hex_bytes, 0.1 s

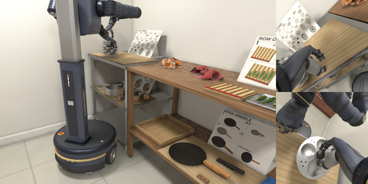R -272 141 1978, 18 98 11, -85 21 -48, 37, tips 15 21 124, 24 73 125, 6 72 125, -10 40 66, -21 39 59. L -227 231 1788, 0 100 0, -86 0 -51, 22, tips 15 -28 124, 23 -65 126, 6 -65 125, -10 -40 66, -21 -39 59. Base. Camera 1168, 1 33 95, 100 -2 0

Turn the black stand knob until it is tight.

800800800800800800B61800800800800800800800800800800800800800800800800800800800800800C5C800800800800800800800800800800800800800800800800800800
